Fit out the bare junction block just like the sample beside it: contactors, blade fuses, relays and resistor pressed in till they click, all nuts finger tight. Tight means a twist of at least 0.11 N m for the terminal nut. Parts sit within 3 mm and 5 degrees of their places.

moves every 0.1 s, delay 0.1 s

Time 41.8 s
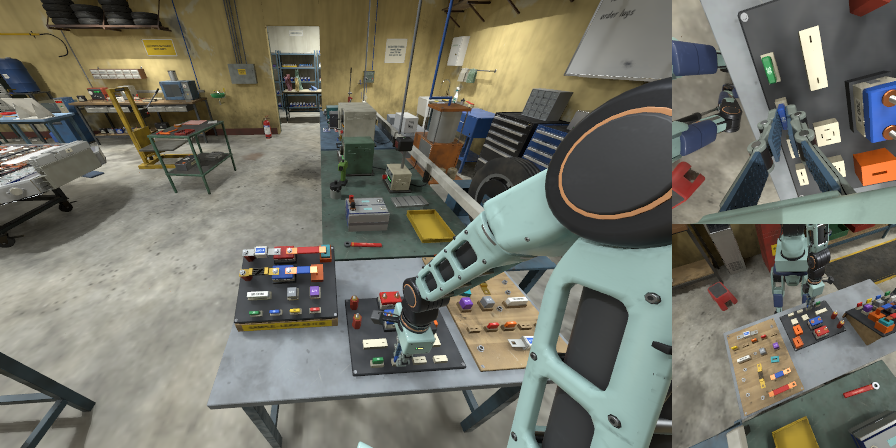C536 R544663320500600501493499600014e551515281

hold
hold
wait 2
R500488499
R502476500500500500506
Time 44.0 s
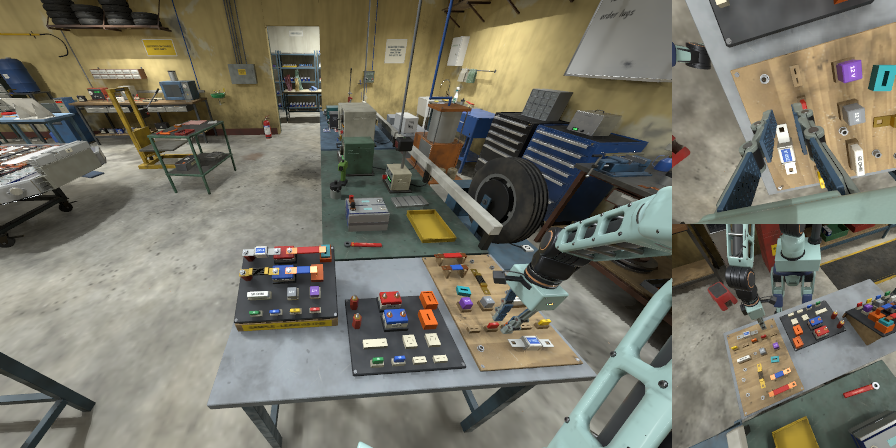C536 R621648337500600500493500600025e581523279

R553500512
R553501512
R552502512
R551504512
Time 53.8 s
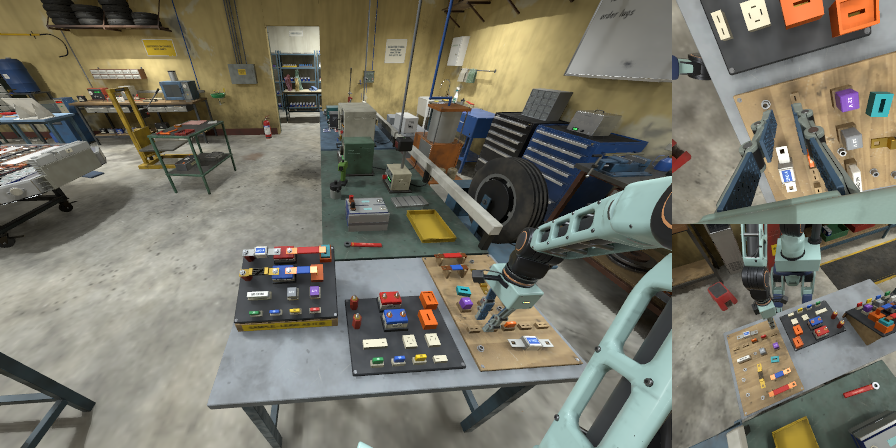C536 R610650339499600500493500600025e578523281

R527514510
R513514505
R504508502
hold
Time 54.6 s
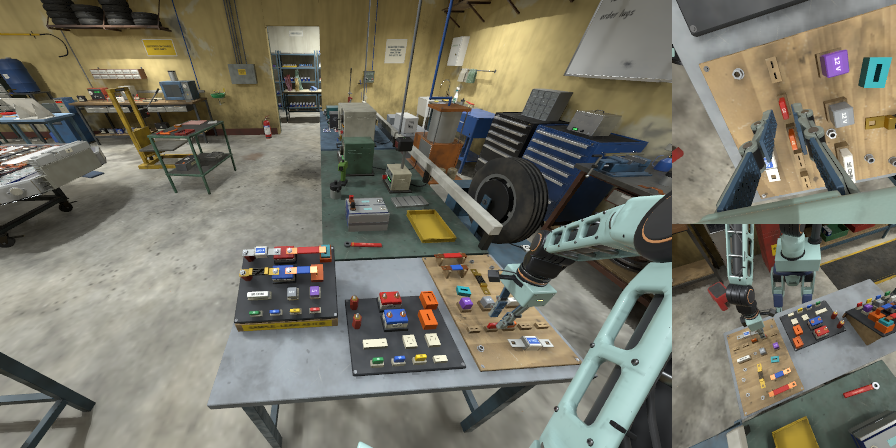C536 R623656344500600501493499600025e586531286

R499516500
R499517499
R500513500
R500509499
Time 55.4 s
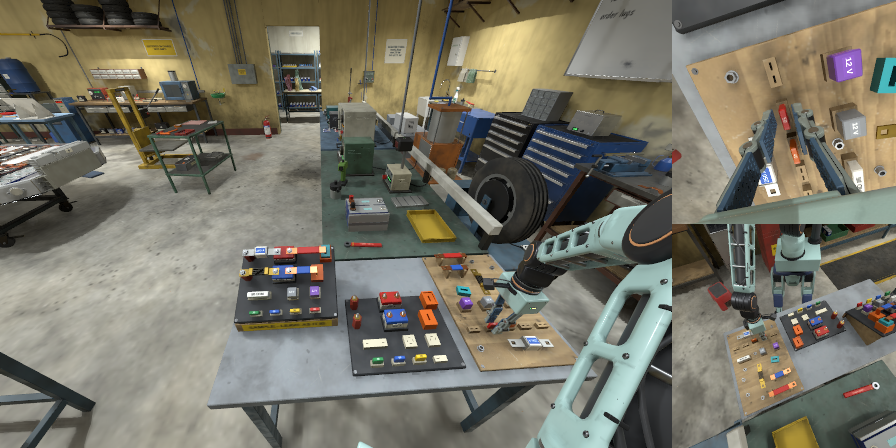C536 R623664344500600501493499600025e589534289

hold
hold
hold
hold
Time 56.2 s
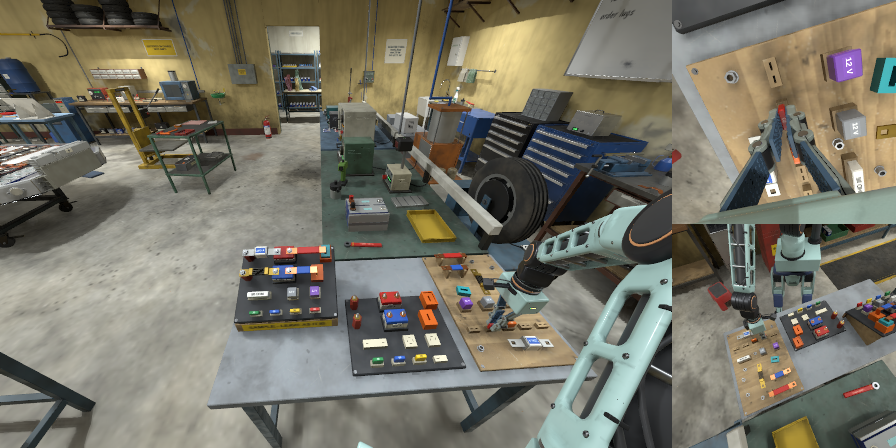C536 R623664344500600501493499600008e589534289

R496481498
R482480491
R466486484
R457492481
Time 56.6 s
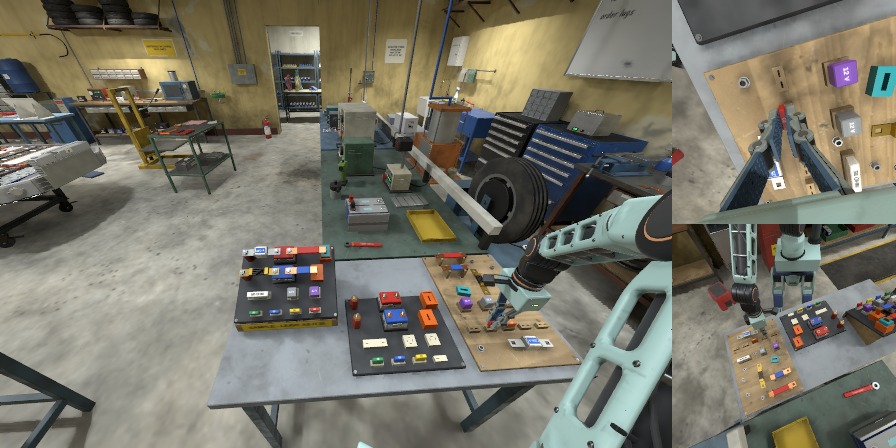C536 R617657342500600501493499600008e585530286

R455497480
R456500480
R455500479
R455499479
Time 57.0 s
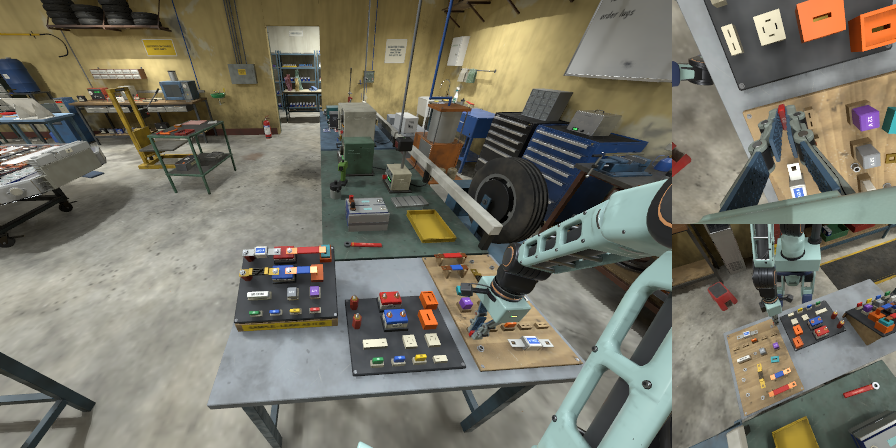C536 R598656333501600501493499600008e575521280

R457500480
R460502482
R464504484
R476506488
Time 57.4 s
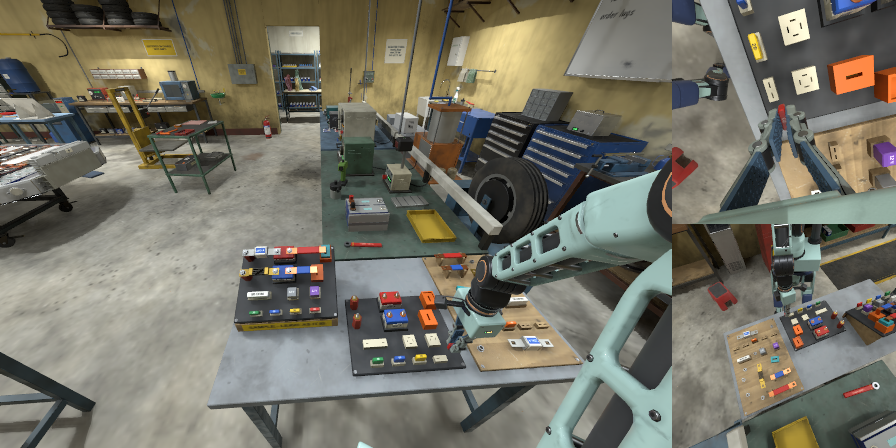C536 R578656324501600501493499600008e563514275

R486507493
R495506498
R499505500
hold
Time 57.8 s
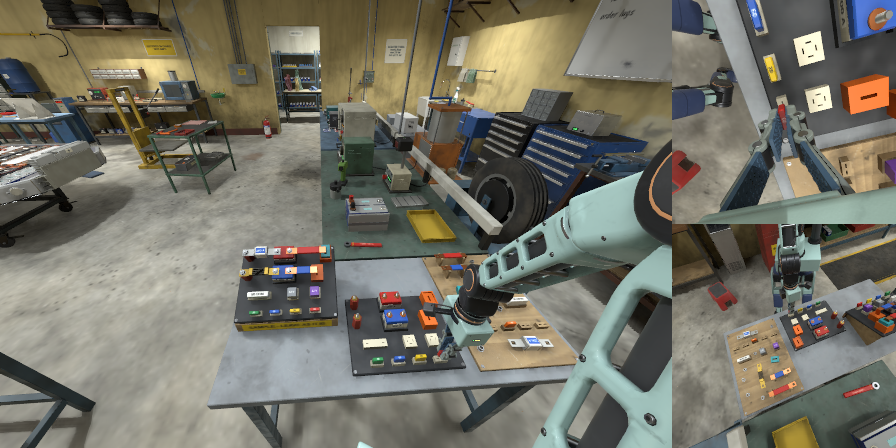C536 R574659322500600501493499600008e563515276

hold
hold
R500501500
R500503500
R500504500
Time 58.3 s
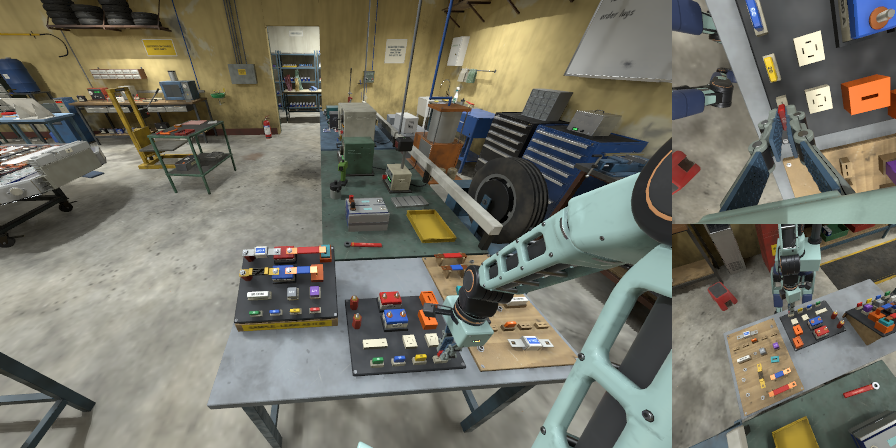C536 R574660322500600501493499600008e563515277

R500504500
R500504500
R500504499
hold
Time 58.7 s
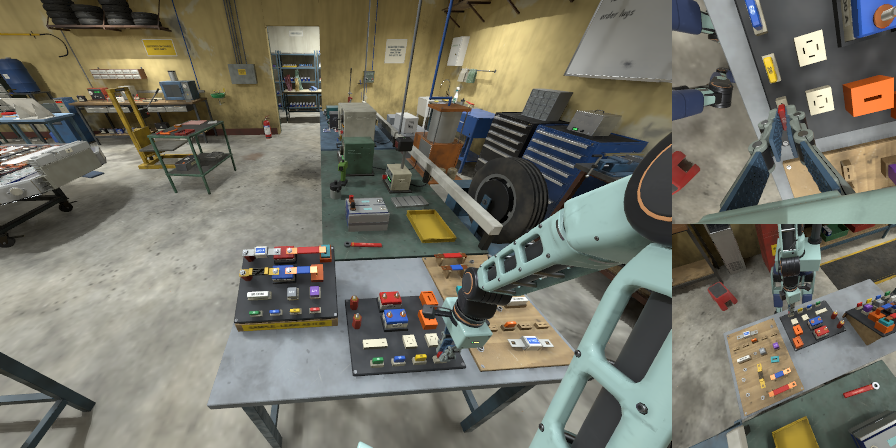C536 R574661322500600501493499600008e564516278

hold
hold
R500506500
R500509500
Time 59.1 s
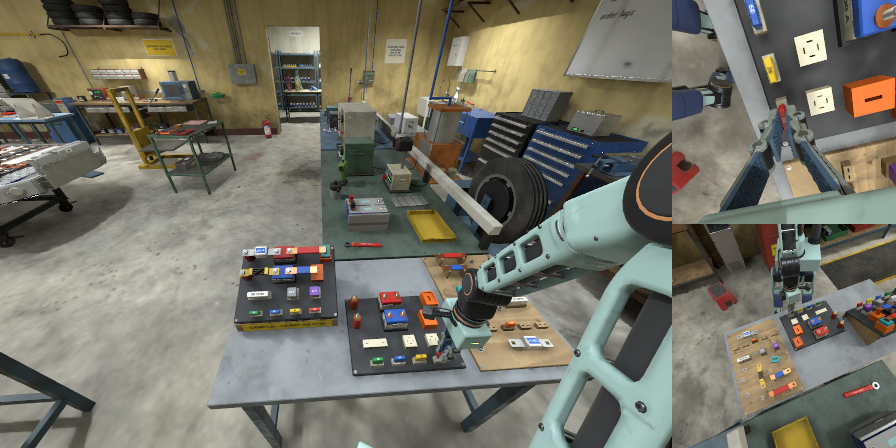C536 R574662322500600501493499600008e564516279

R500510500
R500510499
hold
hold
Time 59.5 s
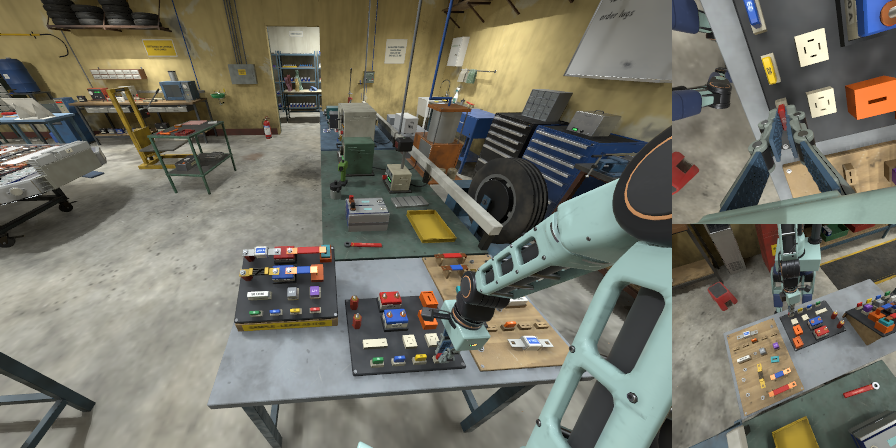C536 R574663322500600501493499600008e565517280

R500503500
R500500500
R500499500
R500498500
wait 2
R500498500500500500511
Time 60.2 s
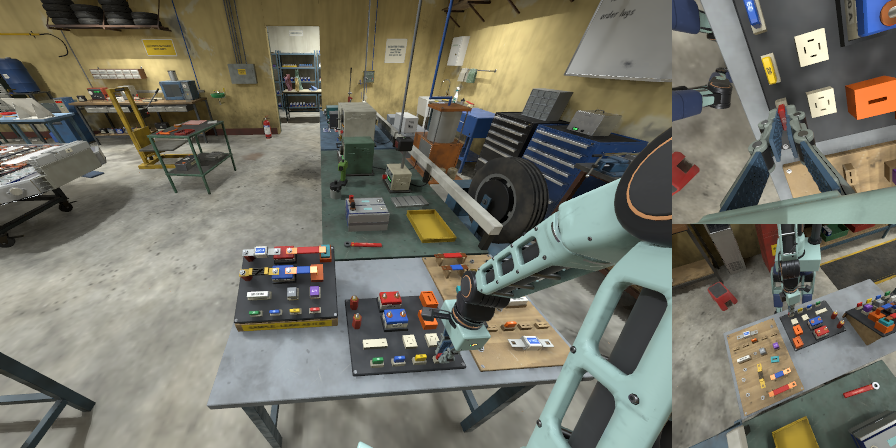C536 R574663322500600501493499600008e564517279

hold
hold
hold
hold
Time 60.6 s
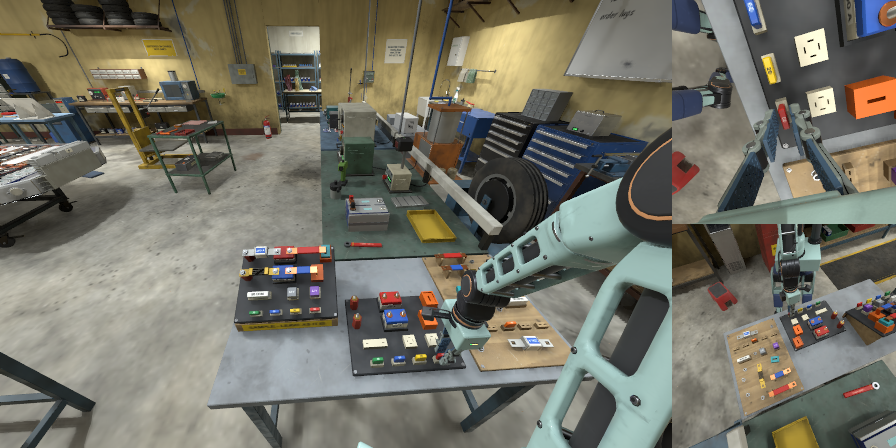C536 R574663322500600501493499600019e564517279

hold
R500488499
R502475501500502500525
R513469509500513500500
R525473520500525500500
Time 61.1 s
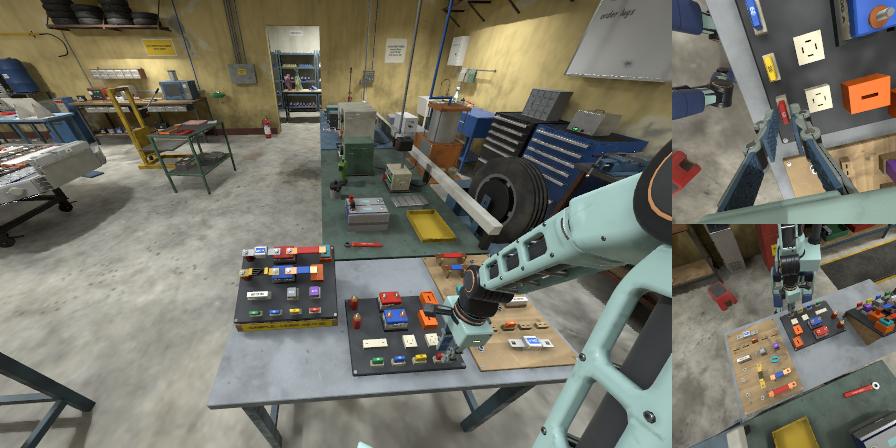C536 R574657322500600501494499600020e562514275

R536483529499531500500
R542494533499533500500
R543500534500533500500e513516527
R544500534500534500500
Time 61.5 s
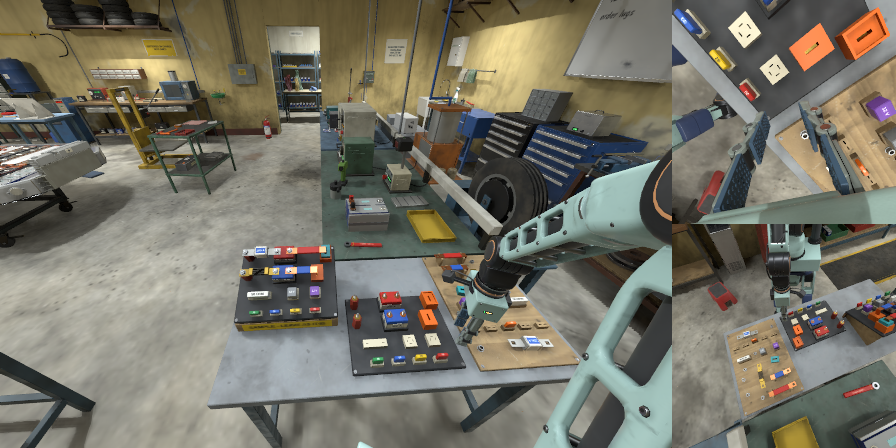C536 R589649333500600500536500593044e565516277

R544500534500534499500
R545501535501534499500
R544501535501534499500
R543501533501533499500
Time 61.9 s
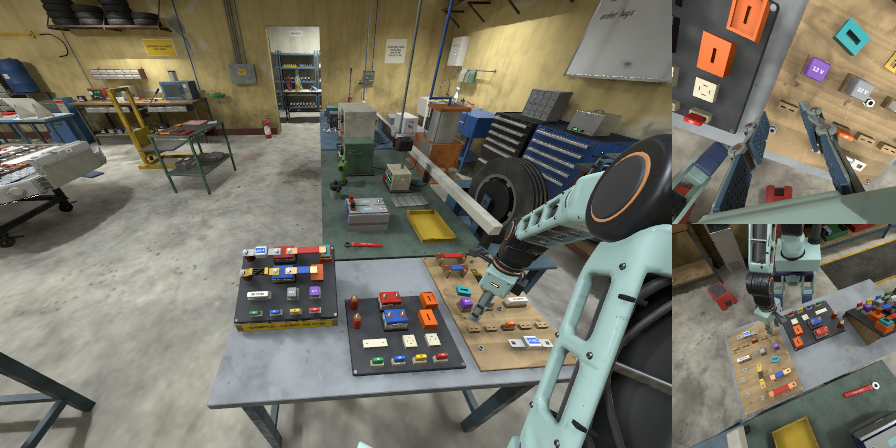C536 R608649348500600500578500562044e571525290

R541504532501532499500
R536508528501528499500
R525511520501521499500
R514512511501514499500
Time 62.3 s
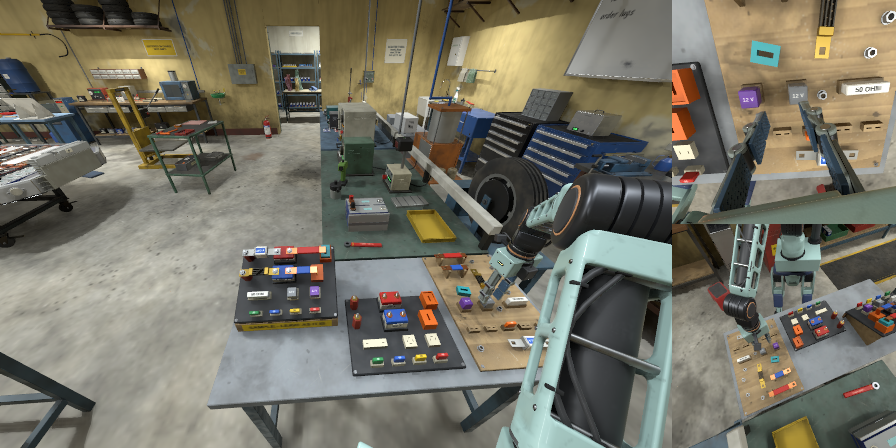C536 R625651362500600500598500520044e578538301

R505507504501507499500
R501502501
hold
hold
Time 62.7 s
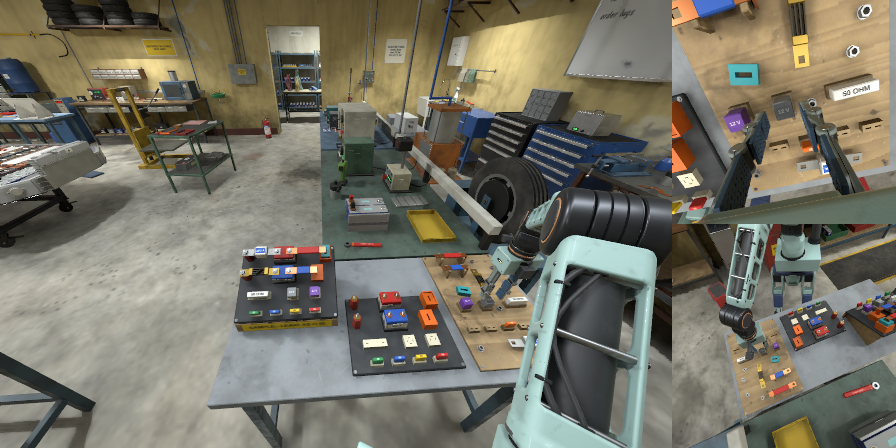C536 R629654365500600500600500506044e580543304

R500509500
R500518500
R500521500
R500516500
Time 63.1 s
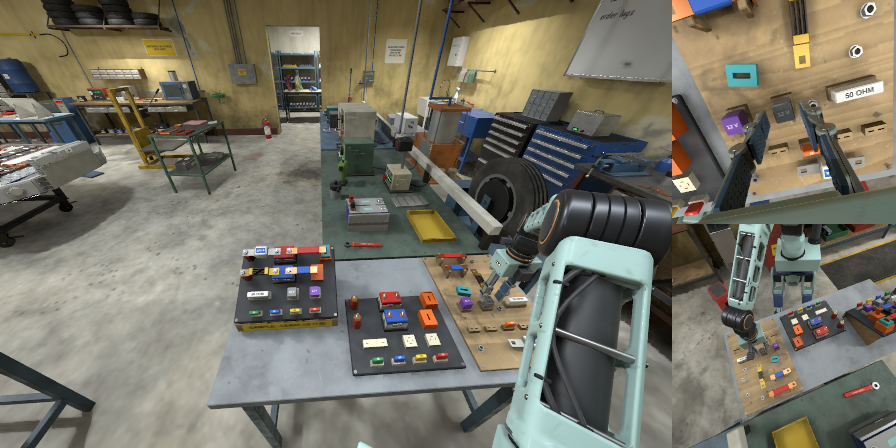C536 R629658365501600501600499507044e581544305

R500510499
R500505500
R500502500
R500500500
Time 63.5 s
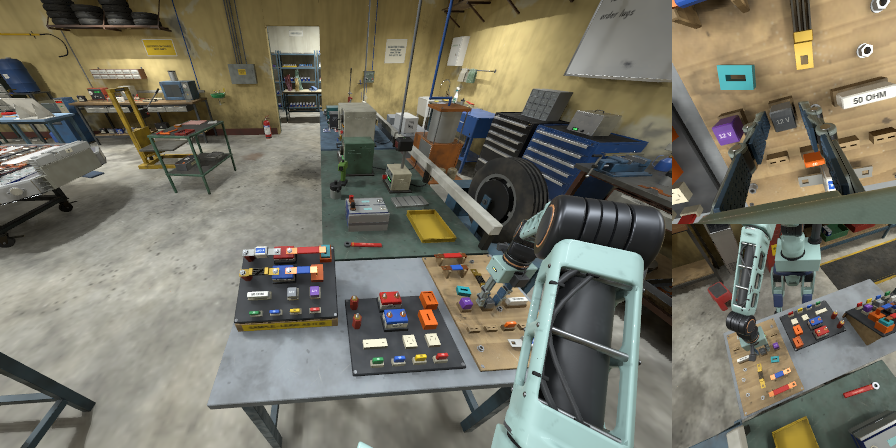C536 R629663365500600501600499507044e581547306

hold
R500499500500500500460
R500500500500500500460
R500500500500500500460
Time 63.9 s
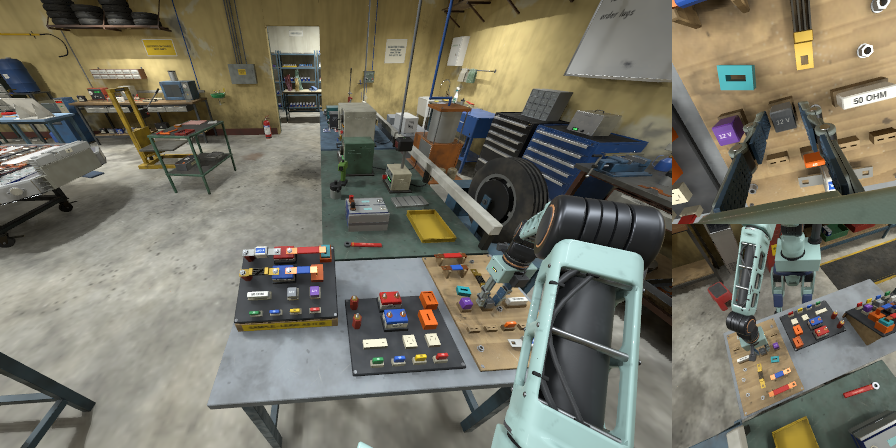C536 R629663365501600501600499507039e581547306

R500500500500500500466
hold
hold
hold
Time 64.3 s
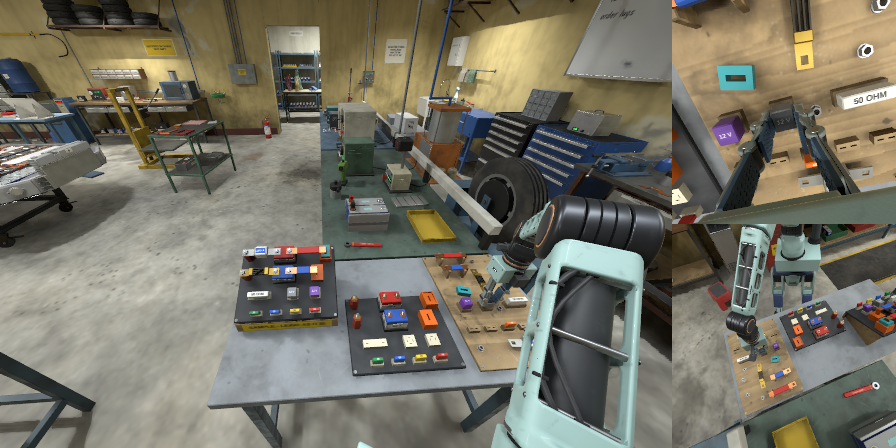C536 R629663365501600501600499507027e581547306

hold
R500490500
R499478499
R491468496
R480466492
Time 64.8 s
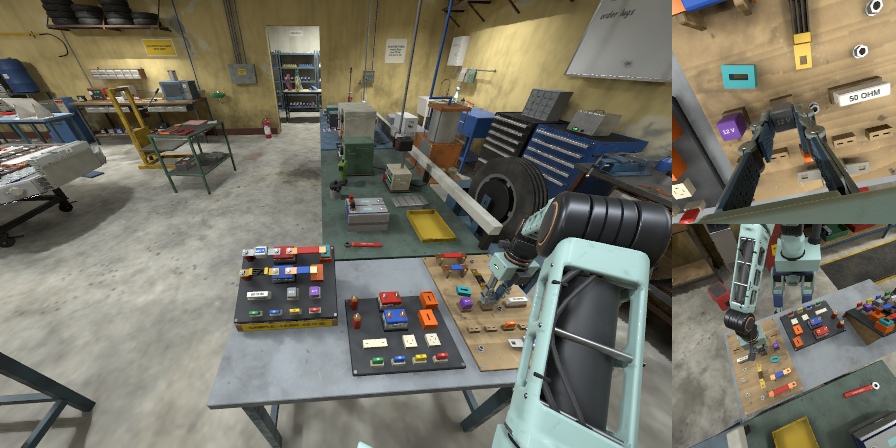C536 R629659364501600501600499507027e581544305

R467475487
R458488482499500501500
R454496481
R453499480
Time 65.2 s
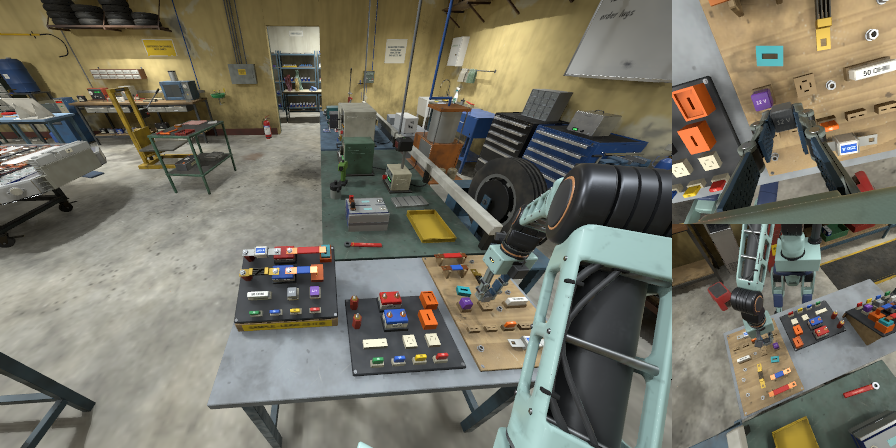C536 R616648359501600501600499507027e572532298

R453500480
R453500481
R454500481
R454500480
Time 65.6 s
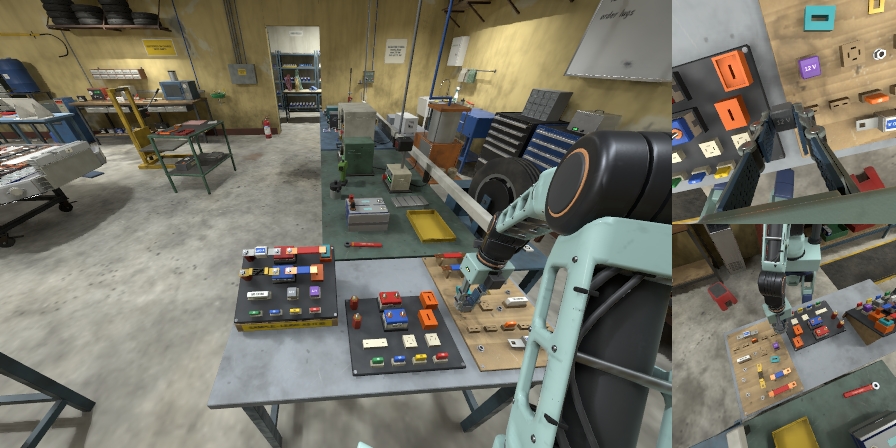C536 R595648350501600501600499507027e561522291

R453500480
R453500481
R454503481
R456507481
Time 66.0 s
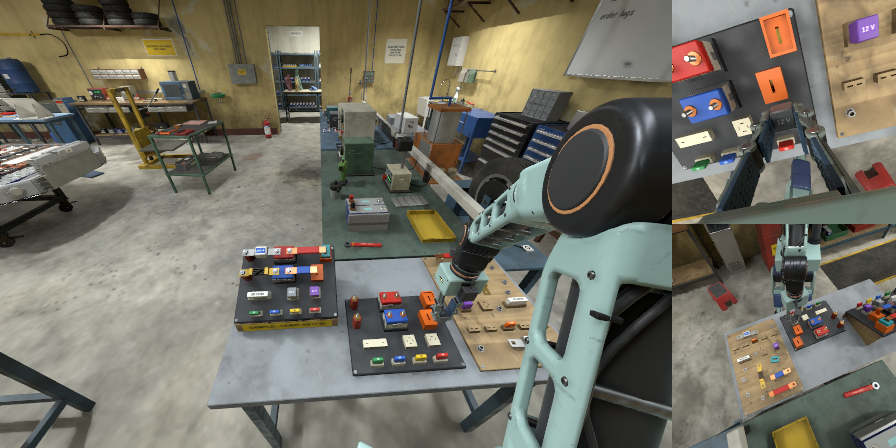C536 R575648342501600501600499507027e552516283

R461514483
R469519487
R481519492
R492515496
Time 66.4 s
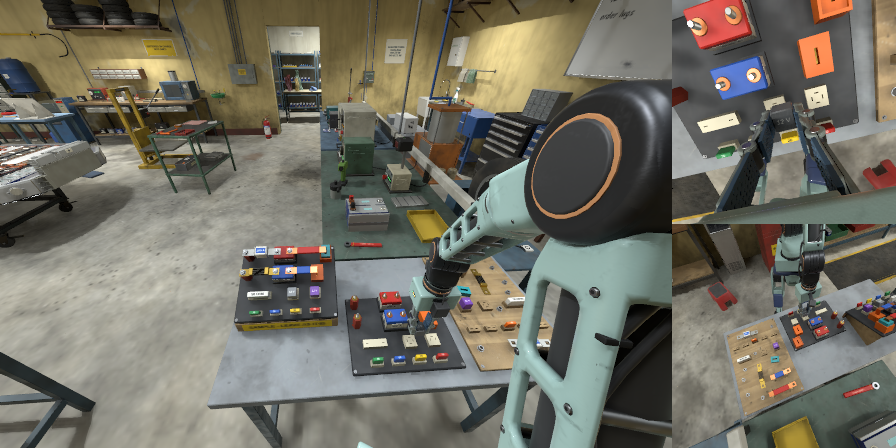C536 R558654335500600501600499507027e546515281

R498509499
R500505500
hold
hold
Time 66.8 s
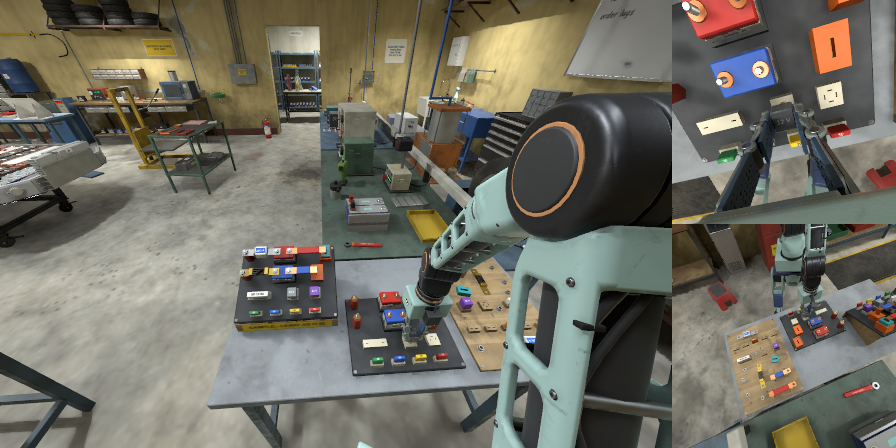C536 R556659334500600501600500507027e546516285

R500500500
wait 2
R500502500
R500503500
R500503500
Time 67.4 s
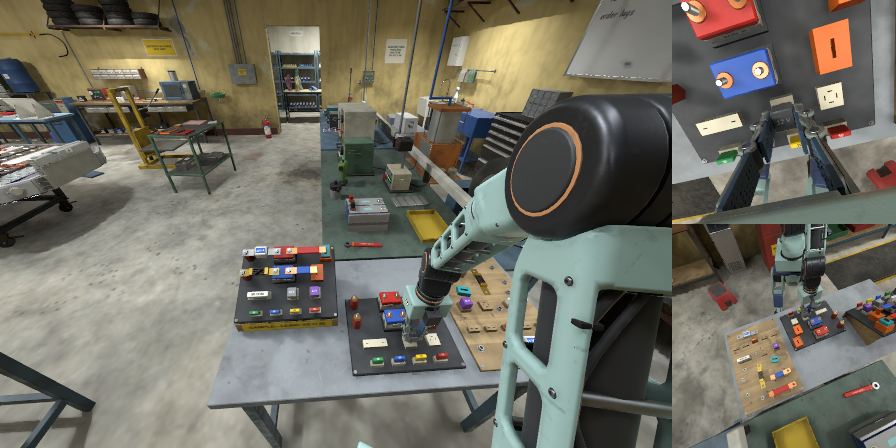C536 R556659334500600501600500507027e546517285

R500503500
R500504500
R500504500
R500503500
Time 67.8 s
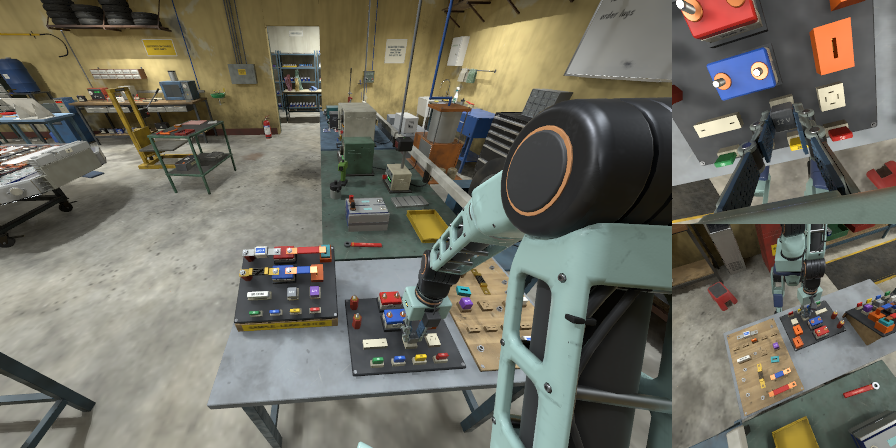C536 R556660334500600501600500507027e546517286

hold
hold
R500506500
R500510500
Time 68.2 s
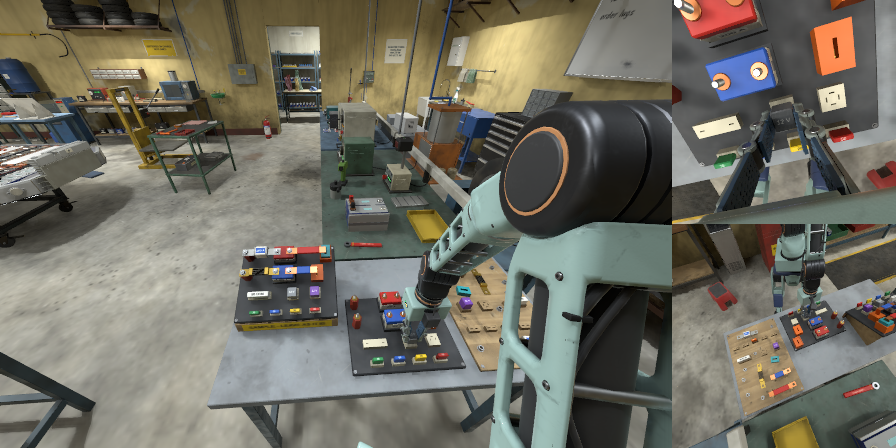C536 R556661334500600501600500507027e546518287

R500511500
R500512500
hold
hold
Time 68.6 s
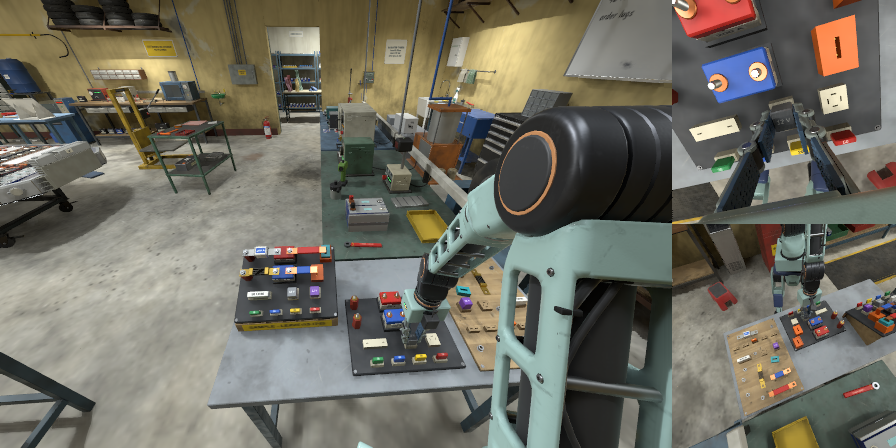C536 R556663334500600501600500507027e546518289

R500504500e497502503
R500500500
R500499500
R501498500
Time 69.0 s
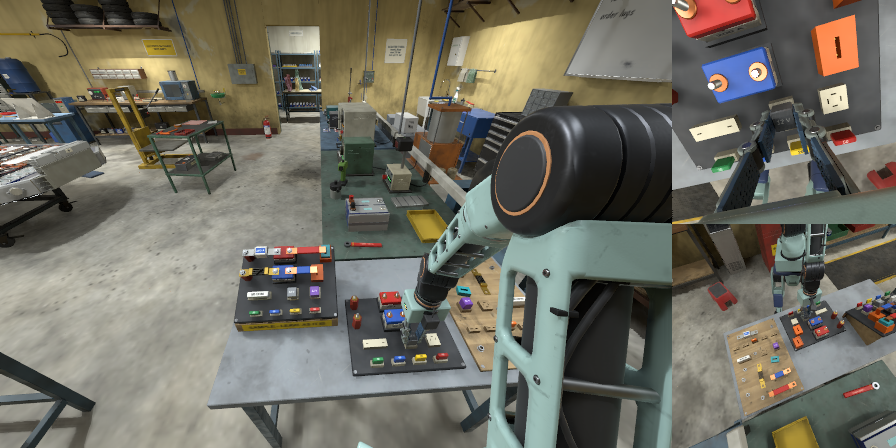C536 R556663334500600501600500507027e545518288

hold
hold
R500498500500500500511
hold
hold
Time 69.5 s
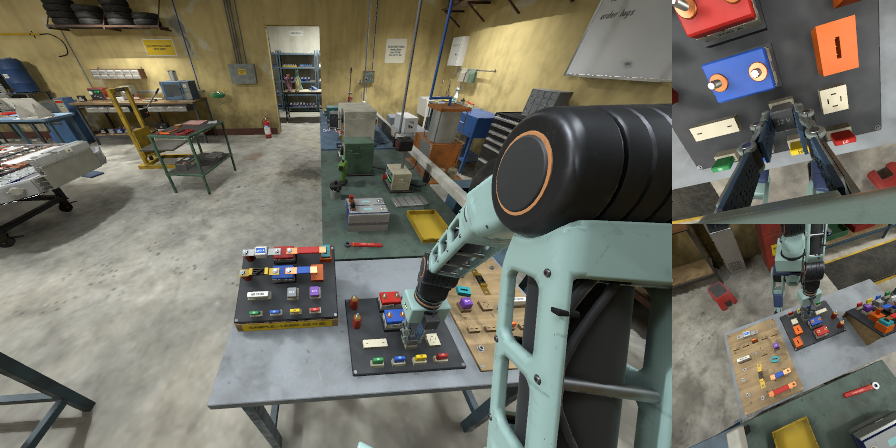C536 R556663334500600501600500507030e546518288

hold
hold
hold
R500488500
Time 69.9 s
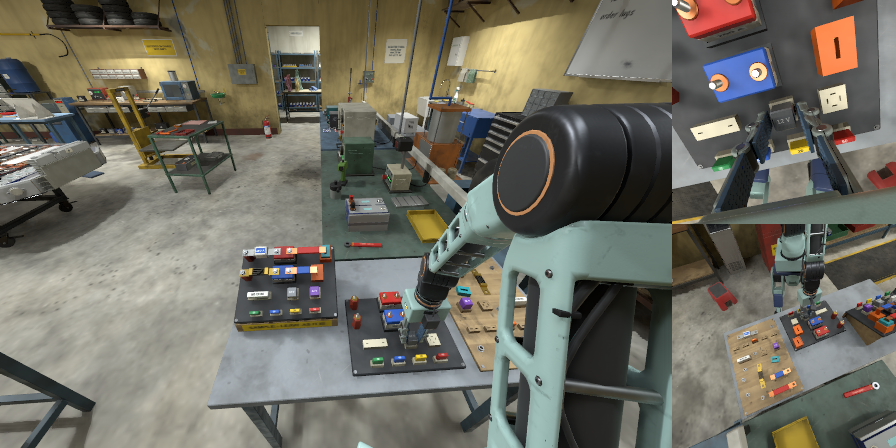C536 R556662334500600501600500507038e545518288

R502475500500500500506
R508464504
R517462509
R531471518
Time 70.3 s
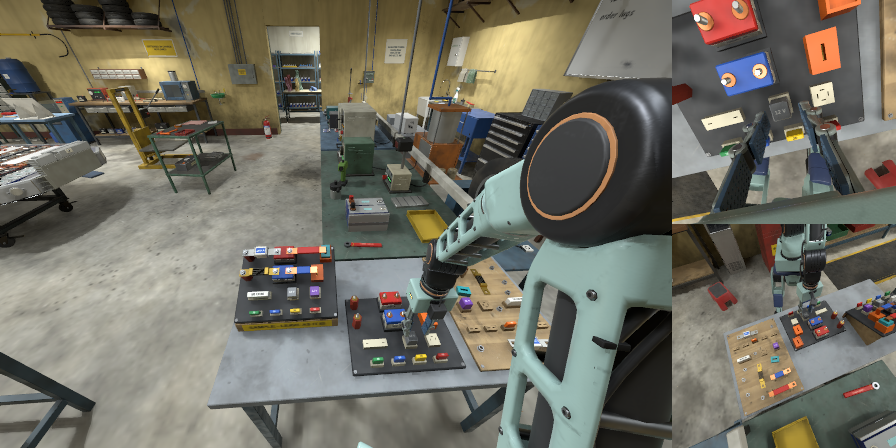C536 R558651335500600501600500507044e545514281

R543486523
R548496526
R549500527
R548501527
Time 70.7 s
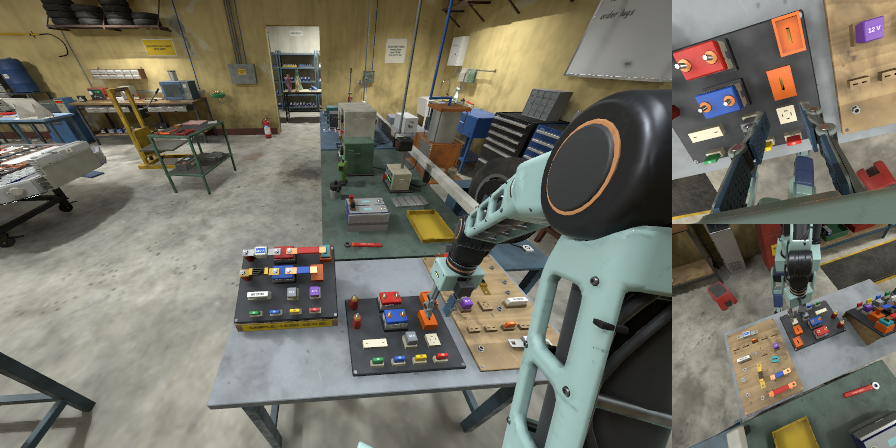C536 R579644346499600500600500507044e553517285

R549501527500500499500
R549502526
R547506525
R542513523
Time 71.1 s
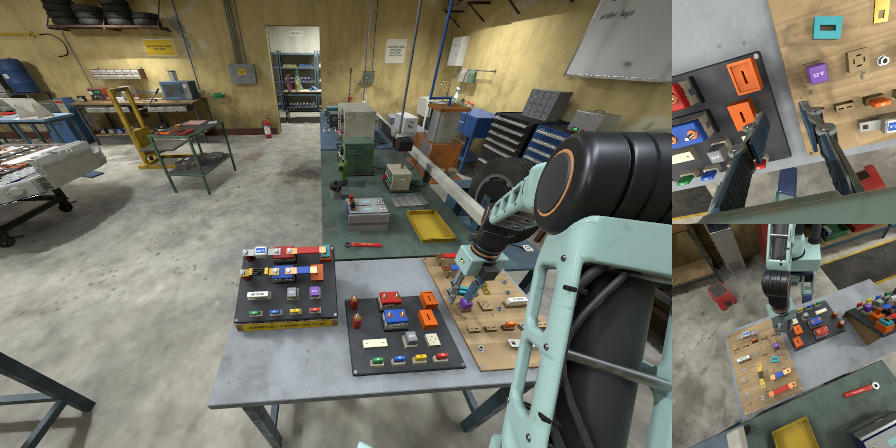C536 R598645356500600500600500507044e560524293

R534519520
R521520513
R509517505
R502509501
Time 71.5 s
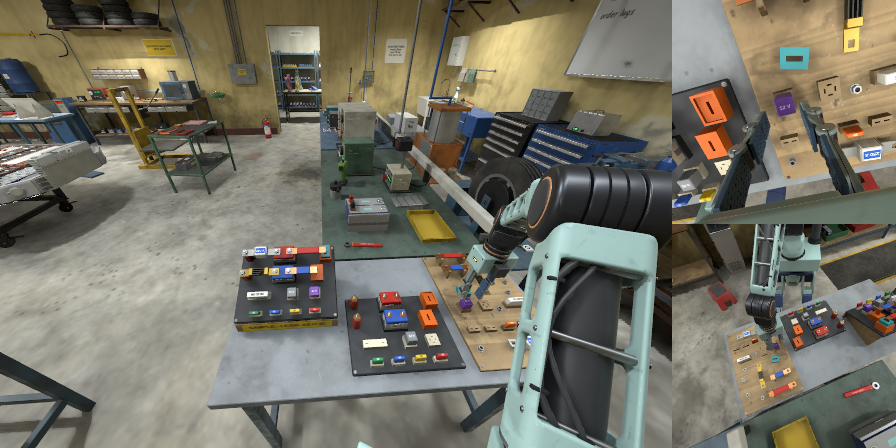C536 R610653363500600499600500507044e569534302

hold
hold
hold
R500510501
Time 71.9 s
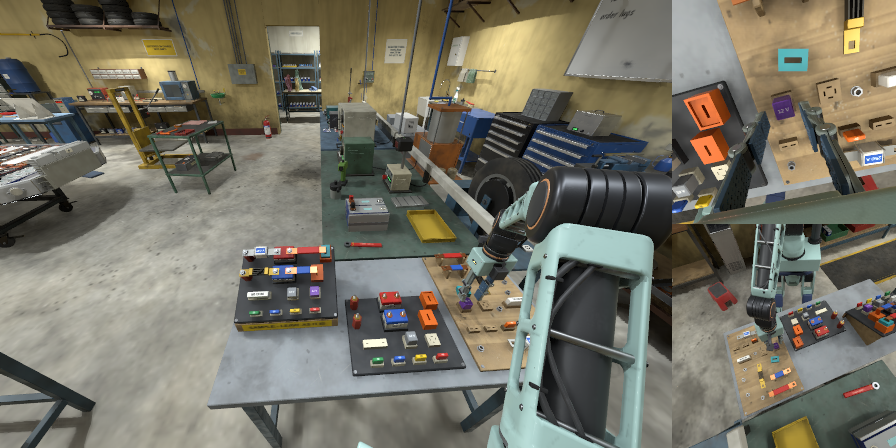C536 R610654363500600500600500507044e570535303

R499519501
R499520500
R500516500
R501510500
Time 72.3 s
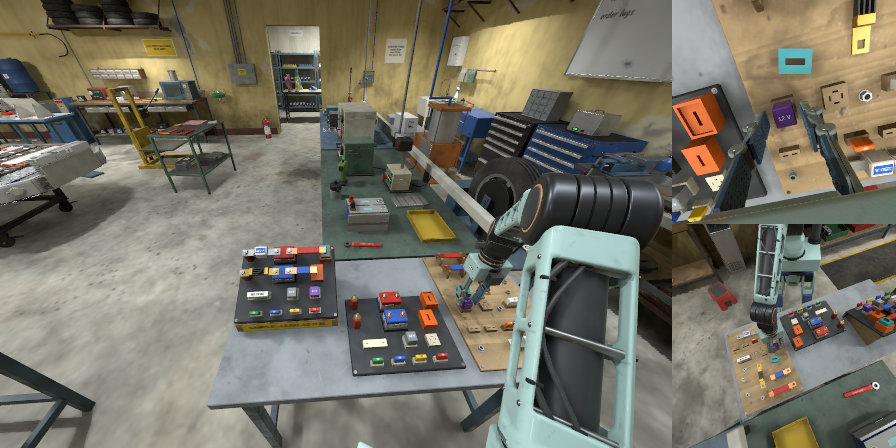C536 R610661364500600500600500507044e571538305

R500505500
hold
hold
hold
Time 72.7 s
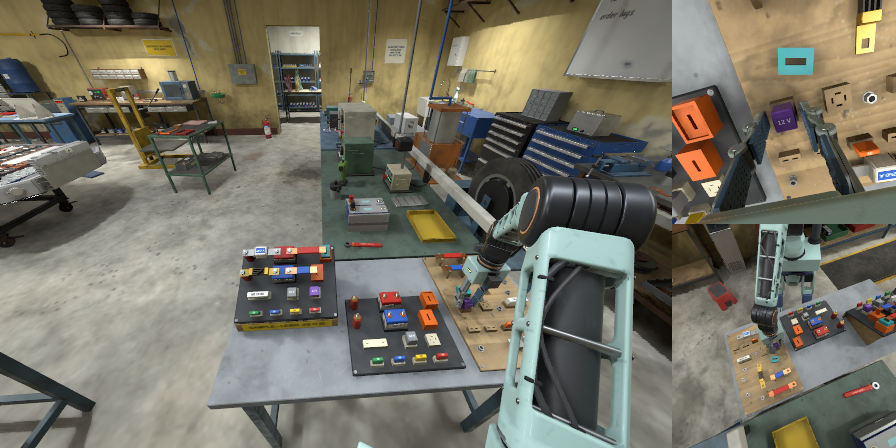C536 R610663364500600500600500507044e572539306

R501500500500500500460
R500500500500500500460
R500500500500500500460
hold
hold
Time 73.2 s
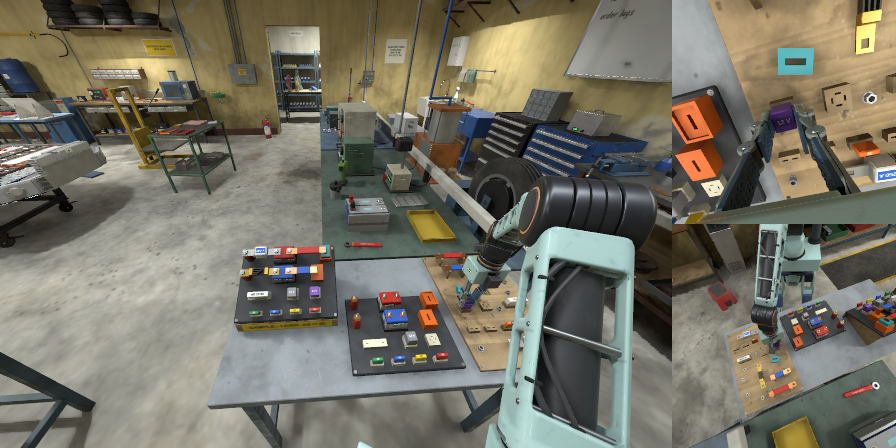C536 R610663364500600500600500507027e572539306

hold
hold
hold
R500491500
R498480499e492490494
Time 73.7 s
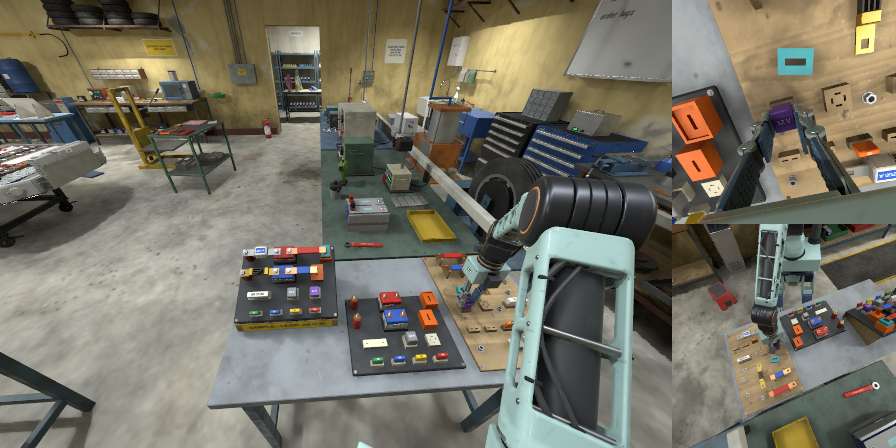C536 R610663364500600500600500507027e571539305

R490473492
R480473484
R471481477
R465492473
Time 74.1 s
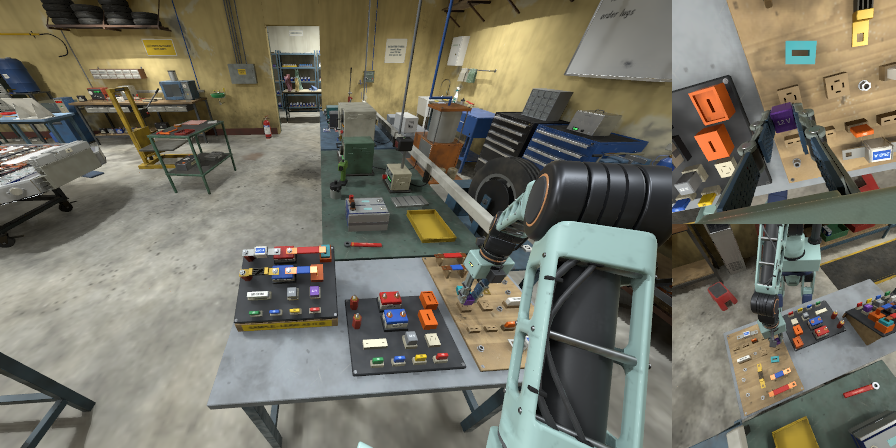C536 R606653360501600501600499507027e567531300

R462498471
R462500470
R462502471
R463504472
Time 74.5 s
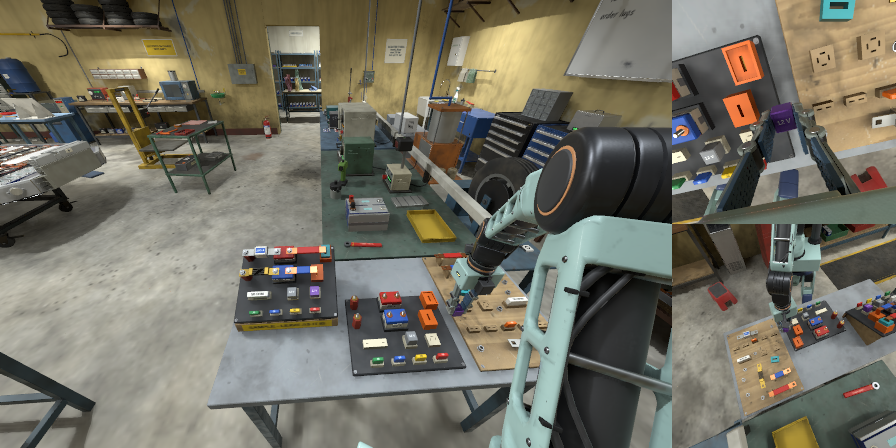C536 R590651348501600501600499507027e558522291

R467508474
R472512478
R483513487
R492512494
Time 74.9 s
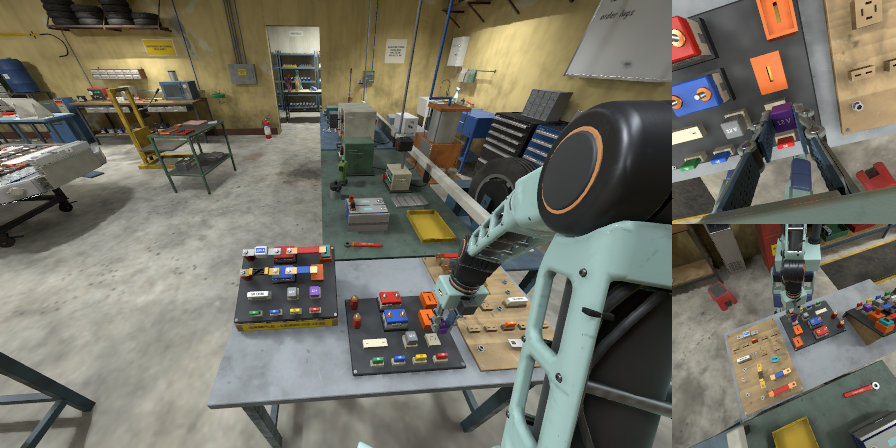C536 R575655337501600501600499507027e552517285

R497509498
R499505500
hold
hold
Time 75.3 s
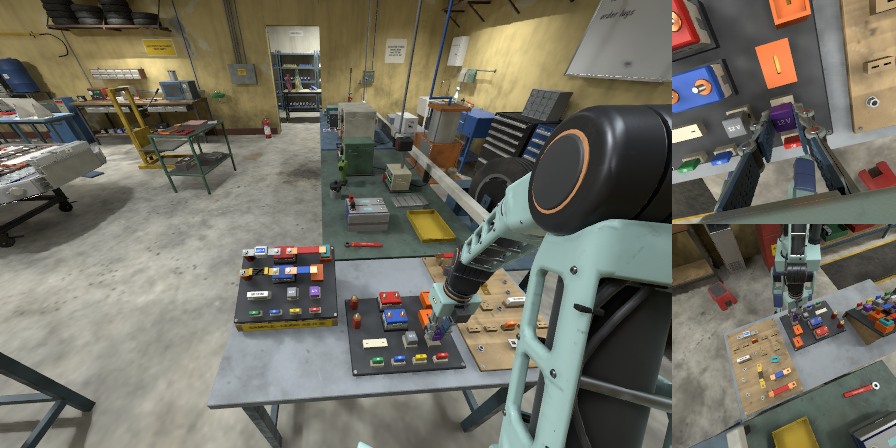C536 R573659335500600500600500507027e552518287

hold
R500501500
R500503500
R500504500
R500503500
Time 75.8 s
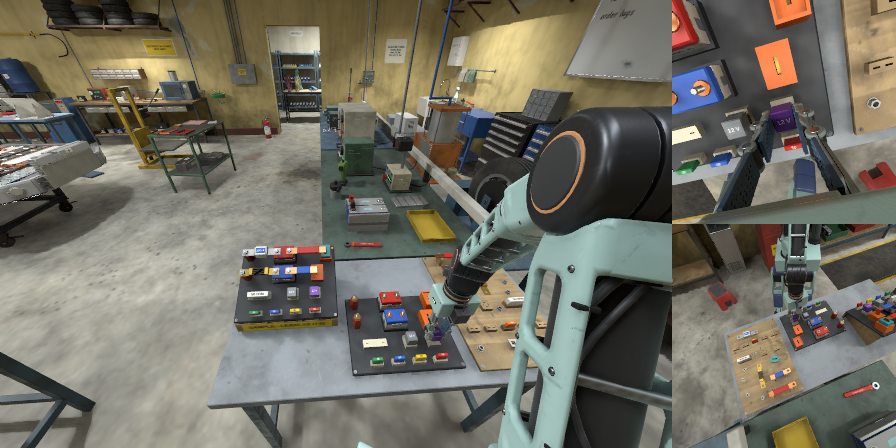C536 R573659335500600500600500507027e552518287

R500503499
R500504499
R500503500
hold
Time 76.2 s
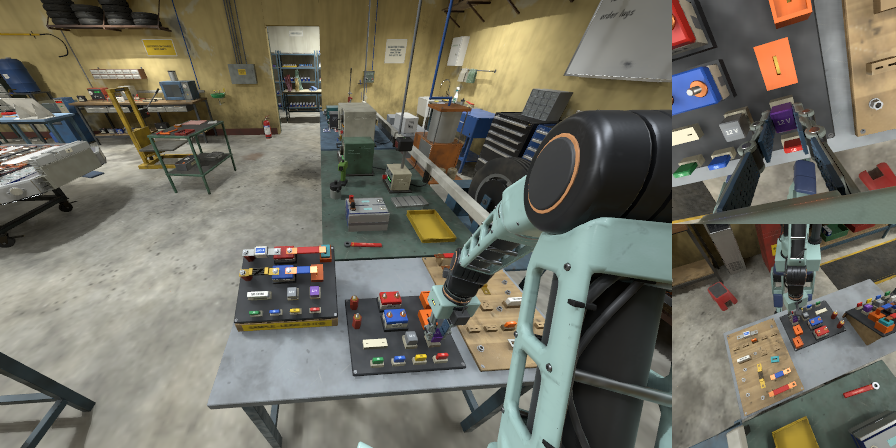C536 R573661335500600501600500507027e553519288

hold
R500506500
R500510500
R500511500
R500511500
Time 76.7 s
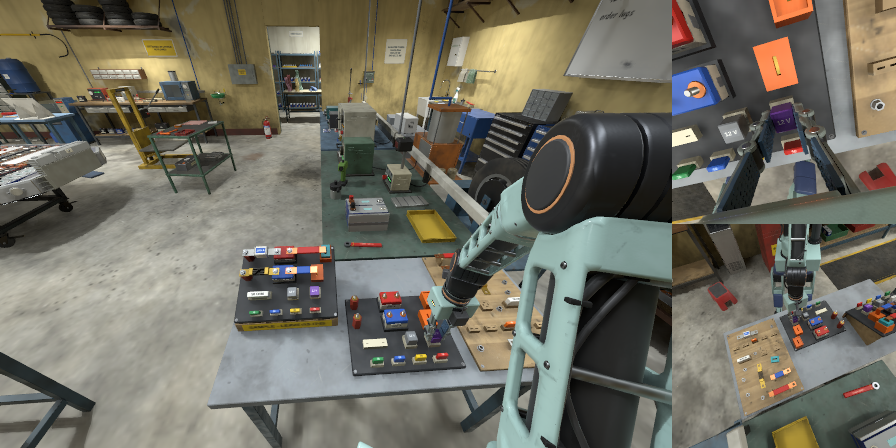C536 R573662335500600501600500507027e553520290

R500509500
hold
hold
R500504500
